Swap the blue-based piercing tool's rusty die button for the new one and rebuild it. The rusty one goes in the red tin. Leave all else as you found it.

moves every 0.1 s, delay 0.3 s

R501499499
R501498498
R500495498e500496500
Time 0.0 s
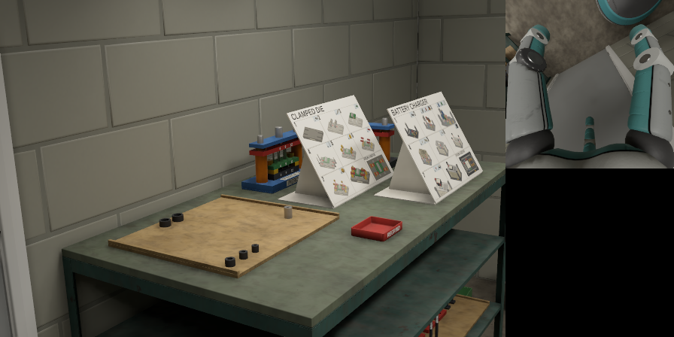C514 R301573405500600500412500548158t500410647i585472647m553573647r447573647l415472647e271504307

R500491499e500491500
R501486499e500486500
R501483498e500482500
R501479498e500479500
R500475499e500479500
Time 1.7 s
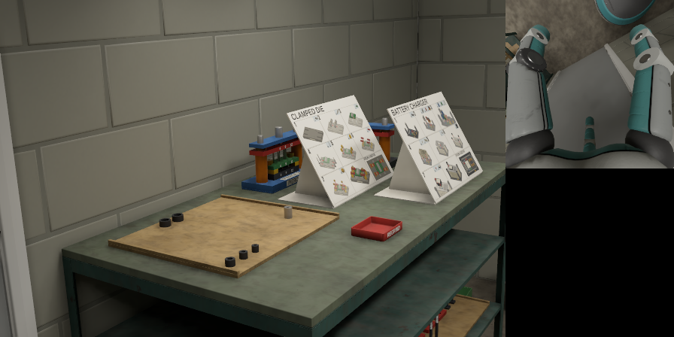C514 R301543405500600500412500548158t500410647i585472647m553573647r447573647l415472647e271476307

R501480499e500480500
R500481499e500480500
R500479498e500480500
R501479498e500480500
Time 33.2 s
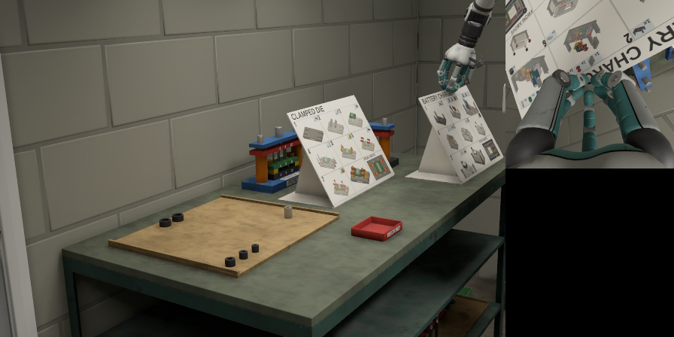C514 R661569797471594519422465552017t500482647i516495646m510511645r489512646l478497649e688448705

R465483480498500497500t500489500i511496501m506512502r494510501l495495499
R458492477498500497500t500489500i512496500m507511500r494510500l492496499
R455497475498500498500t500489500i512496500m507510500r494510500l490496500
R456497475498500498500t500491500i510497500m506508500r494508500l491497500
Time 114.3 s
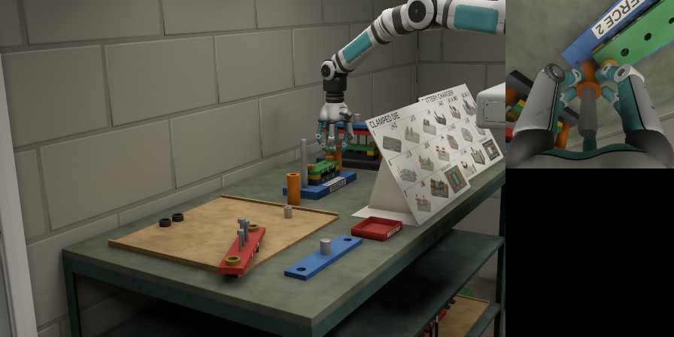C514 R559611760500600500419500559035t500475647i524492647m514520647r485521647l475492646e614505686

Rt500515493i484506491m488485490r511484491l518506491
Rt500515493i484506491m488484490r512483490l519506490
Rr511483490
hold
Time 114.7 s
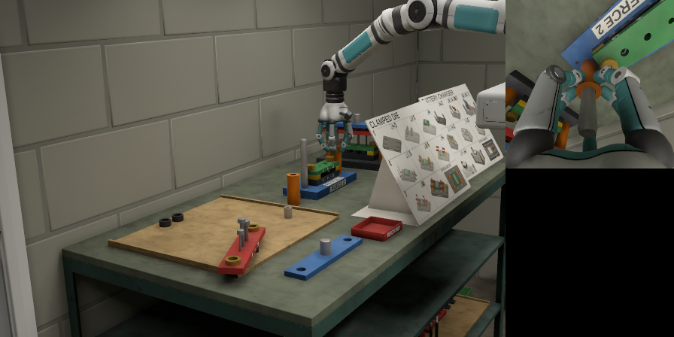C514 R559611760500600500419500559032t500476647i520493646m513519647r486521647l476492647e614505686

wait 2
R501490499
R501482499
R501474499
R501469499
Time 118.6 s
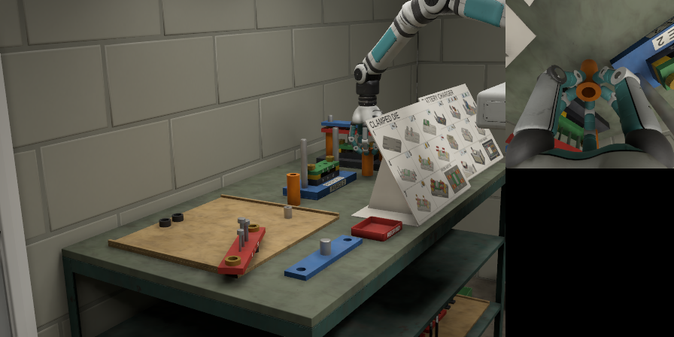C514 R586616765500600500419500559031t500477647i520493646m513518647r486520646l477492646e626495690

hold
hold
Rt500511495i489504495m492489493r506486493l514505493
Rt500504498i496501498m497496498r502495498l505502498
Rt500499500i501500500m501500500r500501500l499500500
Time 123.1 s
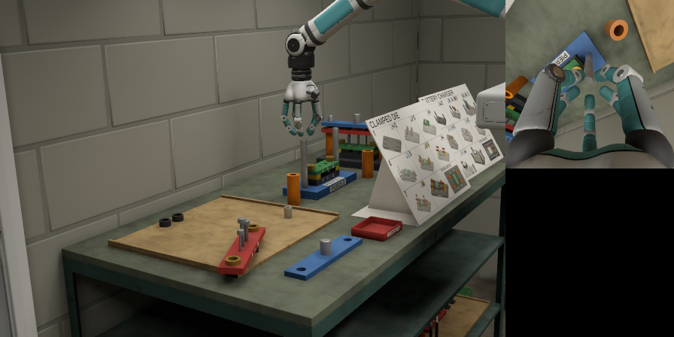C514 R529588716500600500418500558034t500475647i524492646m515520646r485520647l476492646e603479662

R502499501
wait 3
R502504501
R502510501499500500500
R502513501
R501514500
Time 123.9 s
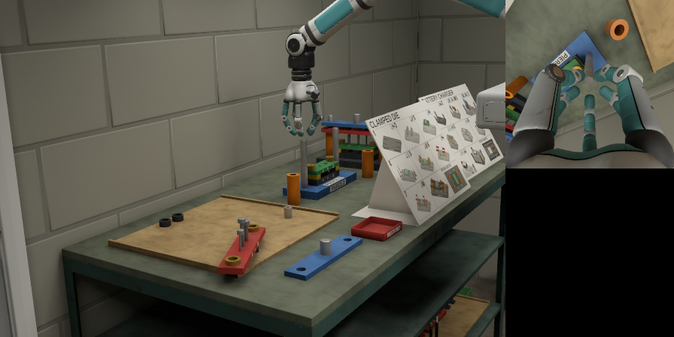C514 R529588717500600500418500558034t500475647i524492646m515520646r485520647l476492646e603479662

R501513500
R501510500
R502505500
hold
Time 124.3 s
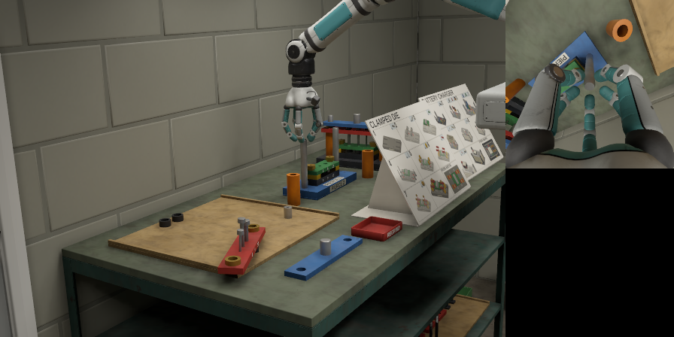C514 R530593717501600499419501558034t500475647i524492646m515520646r485520647l476492646e602482663

hold
hold
Rt500502500i499500500m499499500r501498500l501500500
Rt500506500i496501500m497496500r504495500l504502500
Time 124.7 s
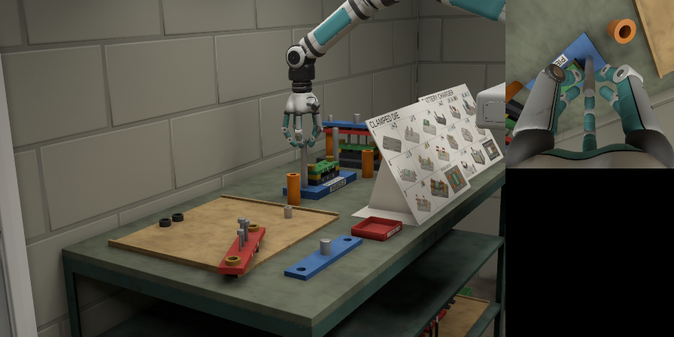C514 R530596717500600500418501558034t500475647i524492646m515520646r485520647l476492646e601484664

Rt500509500i493502500m495493500r505493500l508503500
Rt500510500i490503500m494491500r505493499l510503500
Rt500506500i491503500m497496500r504495499l505501500
Rt500501500i495502500m497496500r501499500l505502500
Rt500505498i496502498m496495497r504495497l506502497
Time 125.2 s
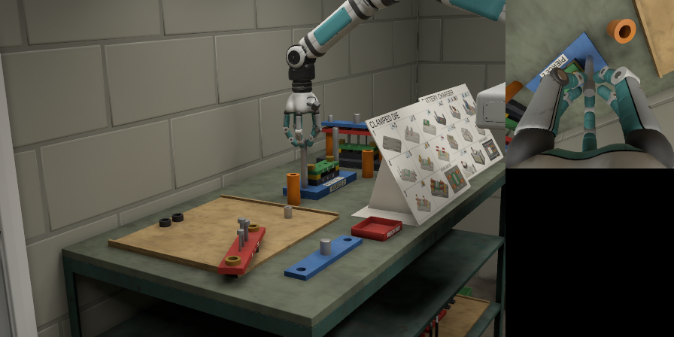C514 R530596717500600500418501558022t500482647i519493646m511515647r489515647l481494647e601484664

Rt500513492i486505490m489485489r511485489l517505489
Rt500520488i477508483m484478482r516477482l526508482
Rt500516490i481506487m486482485r513481486l521507486
Rt500515491m487482486
Ri482506488
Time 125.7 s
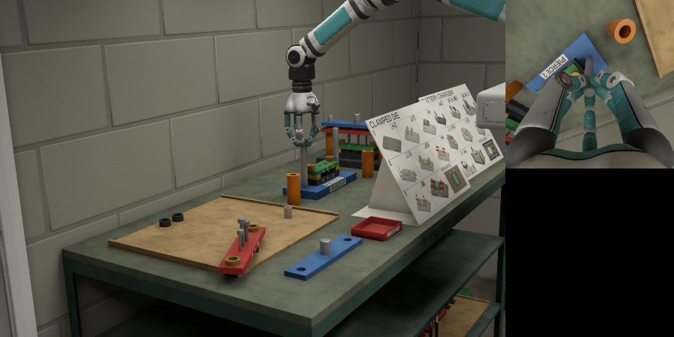C514 R530596717500600500418501558015t500485647i514495646m509512647r491514647l485495647e601484664

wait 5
R501491500
R501482500
R501472500t500516490i481506487m486481484r513480485l521508485
R502465499t500518489i478507485m484479482r514478483l524509483
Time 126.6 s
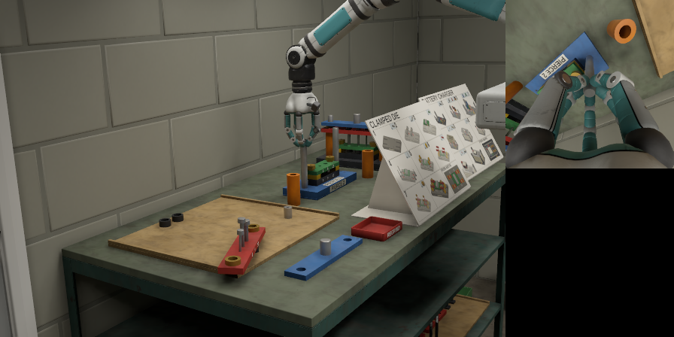C514 R530596717500600500418501558014t500486647i513496646m509512647r491513646l485495646e601484664

R501458496t500520487i476508482m482477479r516476480l526510480
R501455489t500521486i475508481m482476478r517475479l528510479
R499462475
R498473461i475508482
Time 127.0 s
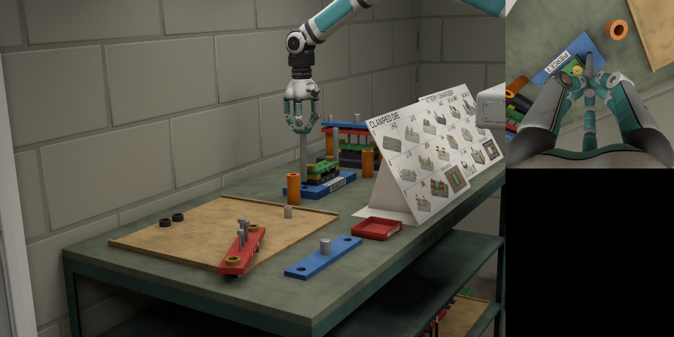C514 R530584717500600500418500558014t500486646i513496646m509512647r491513646l485495646e603478662

R497485452
R496493449
R496498449
R497499449
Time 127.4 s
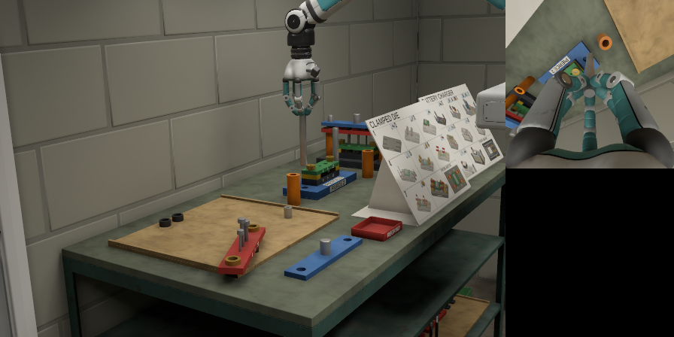C514 R529571704500600500418500558014t500486646i513496645m509512646r491513646l485495646e607467655

R497498449
R497497449
R497497449
R497498449
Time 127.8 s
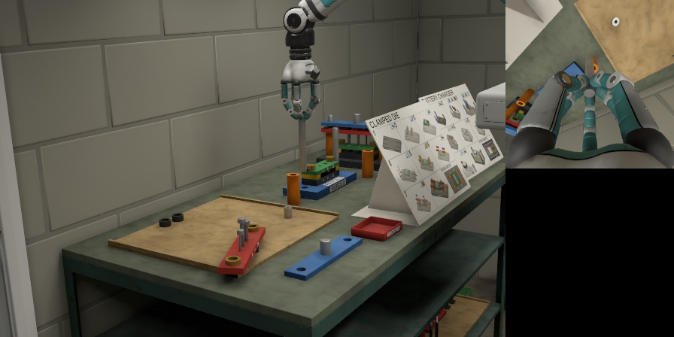C514 R527571681500600500418500558014t500486646i513496645m509512646r491513646l485495646e608460644

R497498449
R497498449
R497497449
R497497450
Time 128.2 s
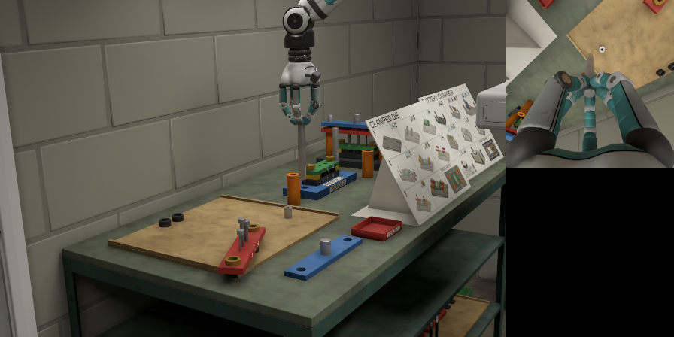C514 R525570659500600500419500558014t500486646i513496645m509512646r491513646l485495646e609455634

R497498450
R496498449
R497497449t500520487m481477478r516474478
R497497449
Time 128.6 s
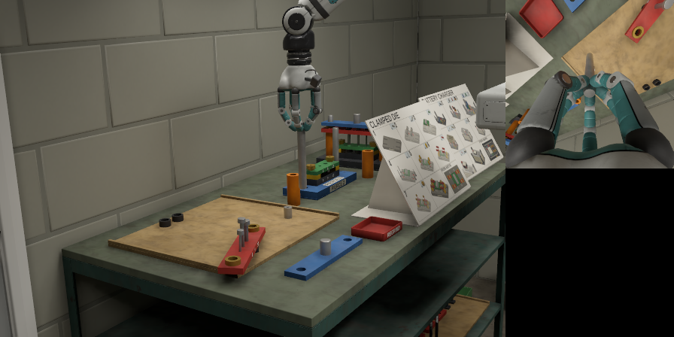C514 R523570636500600500419500558014t500486646i513496645m509512646r491513646l485495646e609453625

R497497449
R497498449
R497498450
R497498450
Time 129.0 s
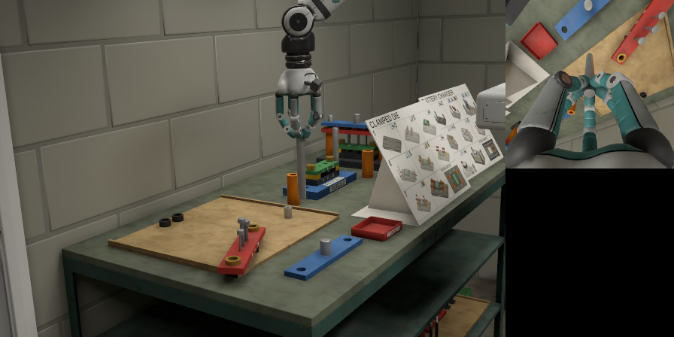C514 R521570613500600500419500558014t500486646i513496645m508512646r491513646l485495646e608453616

R497497449
R497498449i476507483l527511479
R497504451
R497512454
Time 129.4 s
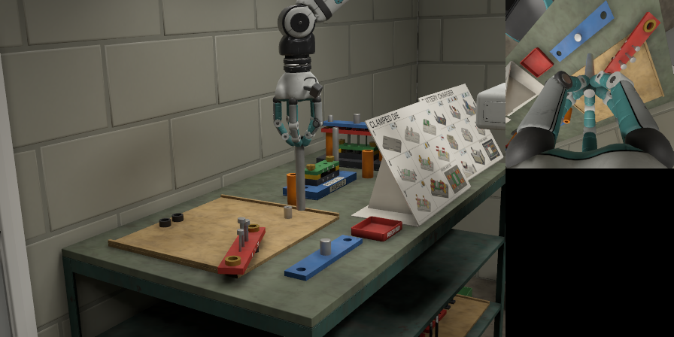C514 R519570591500600500418500558014t500486646i513496645m508512646r491513646l485495646e606456607

R498525466
R500535480
R501535492
R501529498
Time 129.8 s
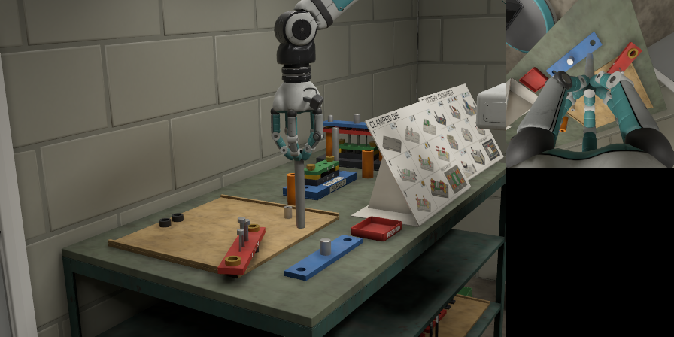C514 R517575570500600500418500558014t500486646i513496645m508512646r491513646l485495646e603461597

R502521501
R502514501
R502506501
hold
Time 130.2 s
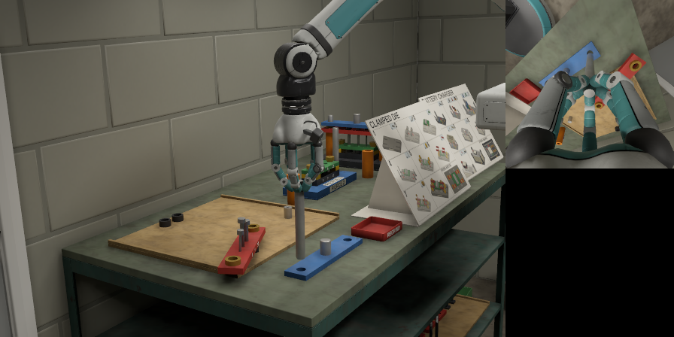C514 R516590566501600500419501558014t500486646i513496645m508512646r491513646l485495646e597469593

hold
R502497500
hold
R501500500
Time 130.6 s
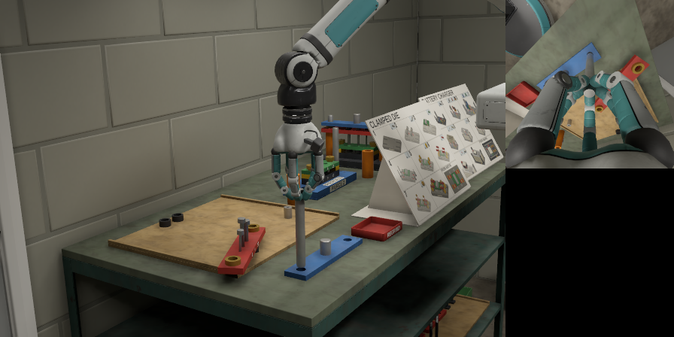C514 R517593566500600500418500558014t500486646i513496645m508512646r491513646l485495646e596471593

R501502500
R501504500501500500500
R501504499
hold
R502498500
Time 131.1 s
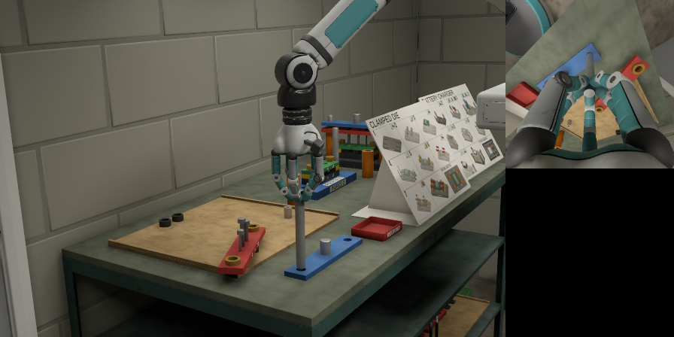C514 R516594566500600500418500558014t500486646i513496645m508512646r491513646l485495646e596471593

Rt499520487l527512478
hold
R501498501
R501500501
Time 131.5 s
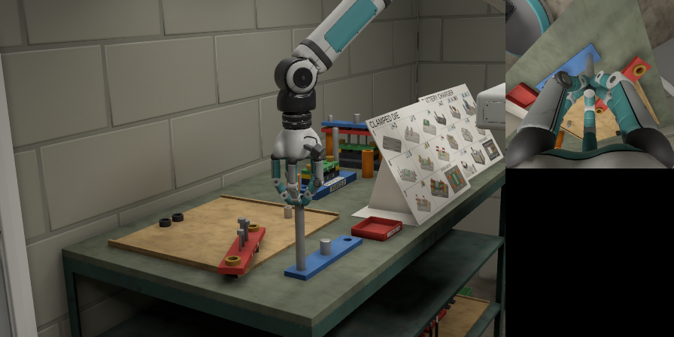C514 R516596566501600501418500558014t500486646i513496645m508512646r491513646l485495646e595473592

R501503500
R502503500
R502503500
hold
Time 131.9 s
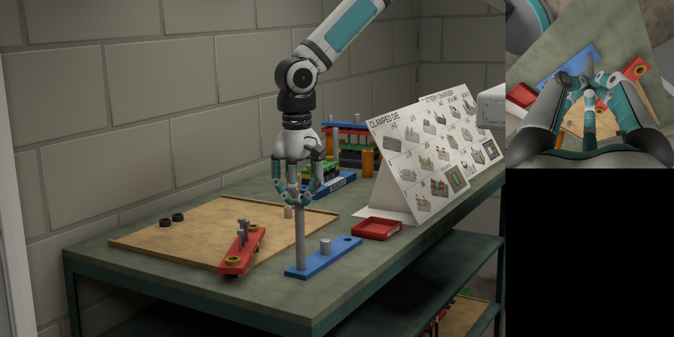C514 R516596566500600501418500558014t500486646i513496645m508512646r491513646l485496646e595473592

hold
R502501500t499515491i482505488m486481485r513480485l521509485
Rt500505498i494502497m495493496r505493496l508503496
Rt500499500i501500500m500501500r499500500l499500500
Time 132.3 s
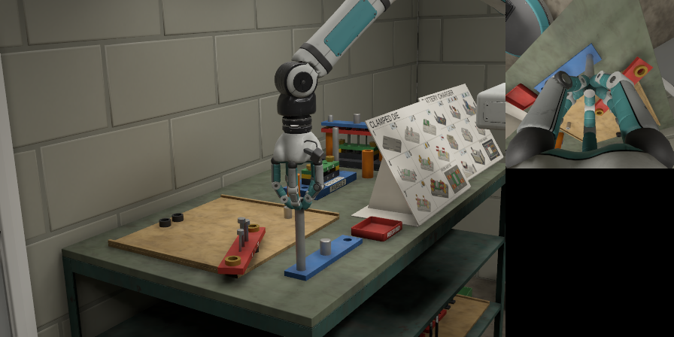C514 R516598566500600501418500558014t500486646i513496645m508512646r491513646l485496646e594474592

hold
Rt500499499m500500499r500500499
Ri500500499m500500499r500500499l500500499
Rt500497499i503499499m501502499r499502499l498499499
Rt500493500i507497500m504506500r496505500l494498500
Rt500491500i510497501m506508500r495508500l491497500
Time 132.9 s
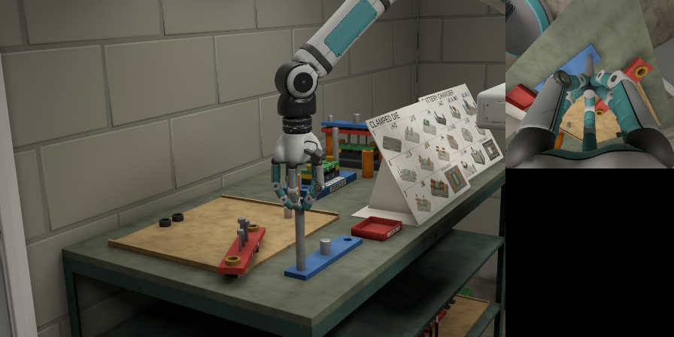C514 R516598566500600501418500558018t500484647i515495646m510514647r489514647l483495647e594474592

R501498501t500494500i507498501m504505500r497505500l494498500
Rt500498500i503499501r499502500l498499500
hold
Rt500500501
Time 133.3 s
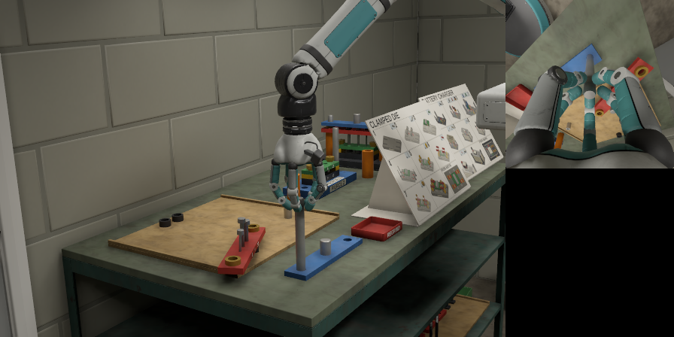C514 R517599566501600501418500558029t500478646i520493646m513518646r486519646l478493646e594474592

hold
hold
hold
R502491500
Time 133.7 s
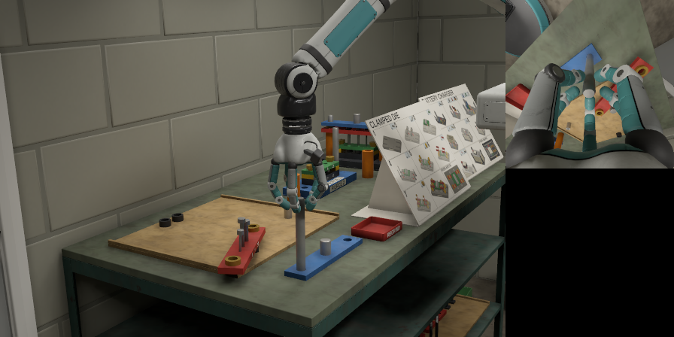C514 R516598566500600501418500558034t500475646i524492646m515520646r485521646l476492646e594474592

R502483500
R502478500
R502475502
R503471510
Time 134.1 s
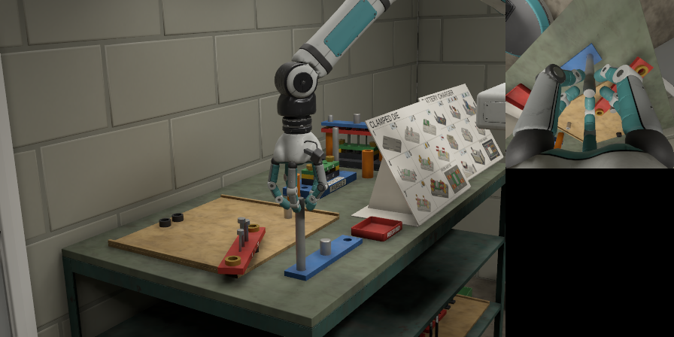C514 R516597566500600501418500558035t500475647i524492646m515520646r485521646l476492646e595473592

R506471520
R509479533
R512489545
R513495550
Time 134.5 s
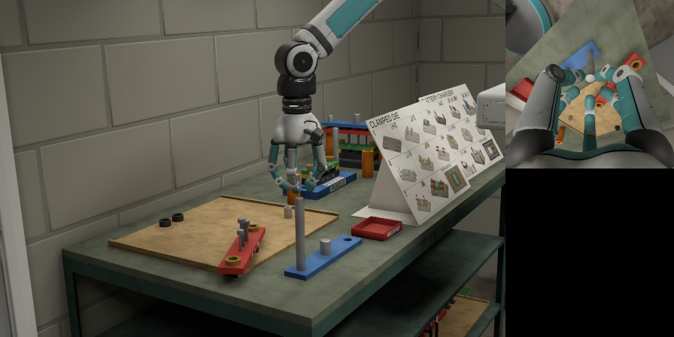C514 R517587568500600501418500558035t500475647i524492646m515520646r485521646l476492646e598467594

R512497551
R512498550
R513497550
R513497550
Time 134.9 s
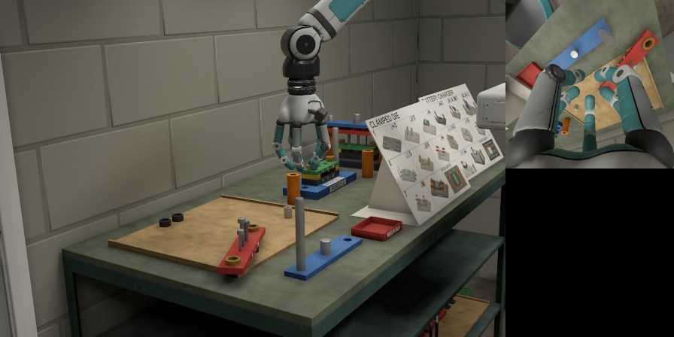C514 R521581585500600500418500558034t500475647i524492646m515520646r485521646l476492646e603459603

R513497551
R513498550
R513498550
R513497550
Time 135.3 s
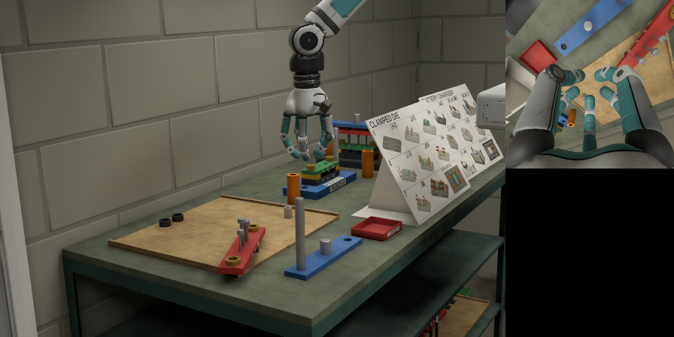C514 R525580608500600500418500558034t500475647i524492646m515520646r485521646l476492646e606455612

R512497550
R513498550
R513498551
R512497551
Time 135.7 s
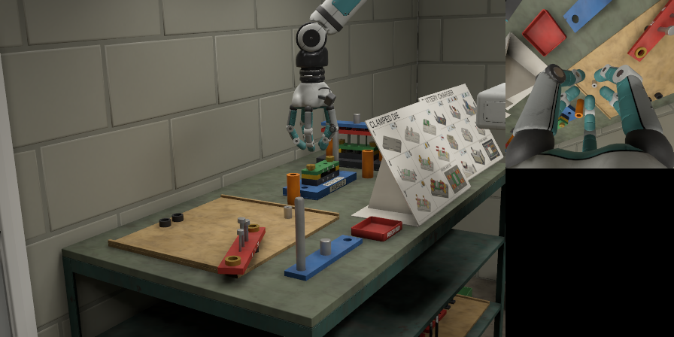C514 R530580630500600500418500558034t500475647i524492646m515520646r485521646l476492646e609453621

R512497550
R513497550
R513498550500501500500
R513498550
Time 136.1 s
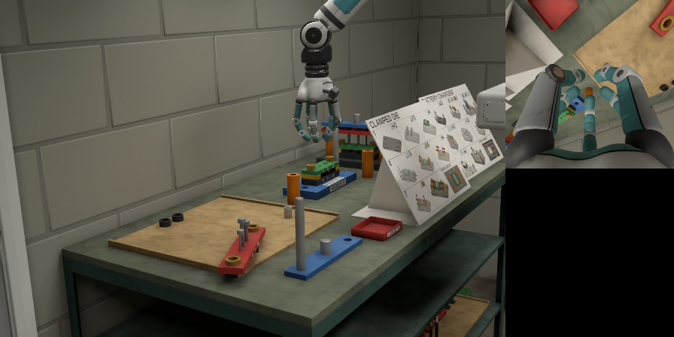C514 R535579652500600500418500558034t500475647i524492646m515520646r485521646l476492646e612452631

R513498550
R513497550
R513497550
R512497550
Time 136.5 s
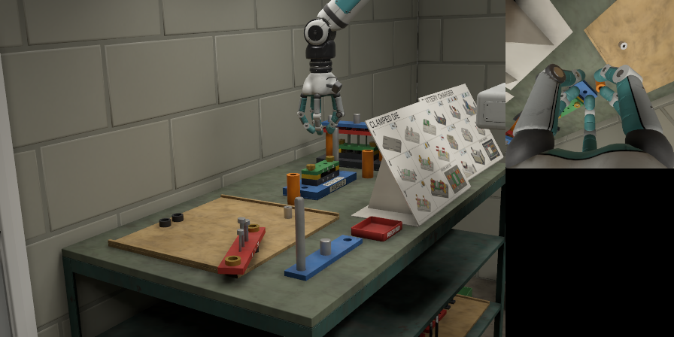C514 R540578674500600499419501559034t500475647i524492646m515520646r485521646l476492646e613454640

R512498551
R513498550
R513497550
R513497550
